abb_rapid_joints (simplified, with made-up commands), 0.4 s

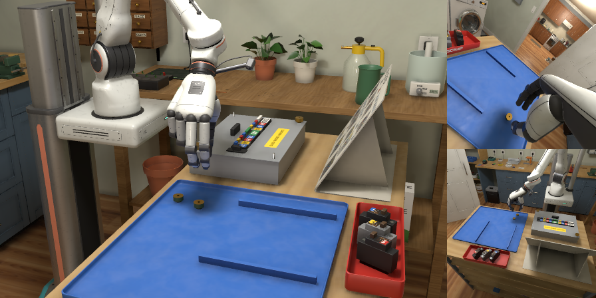R joints 27 13 116 -62 47 79, 504 -338 134, -1 1 -100, 12 -99 -1, 40, tips 21 36 177, 33 97 178, 9 97 178, -14 57 94, -30 56 84. Torso joints 578. Base. Camera 950 -1407 599, -32 87 -36, 94 34 -2
MoveAbsJ [27.3,12.7,116.1,-61.5,47.1,78.9], v10, fine, tool0;
g_MoveTo 40.1;
Set_thumb [21.1,35.9,176.8];
Set_index [33.3,97.2,178.1];
Set_middle [8.7,97.3,177.9];
Set_ring [-13.9,57.1,93.9];
Set_little [-30.1,55.8,84.3];
Set_torso [577.8];
Set_base [0.0,0.0,0.0];

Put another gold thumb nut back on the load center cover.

MoveAbsJ [31.3,18.3,118.3,-69.5,36.3,89.1], v200, fine, tool0;
Set_thumb [21.0,35.9,176.8];
Set_middle [8.7,96.7,178.0];
Set_ring [-14.0,57.3,93.8];
Set_little [-29.7,55.8,84.4];
Set_base [0.0,-0.1,0.0];
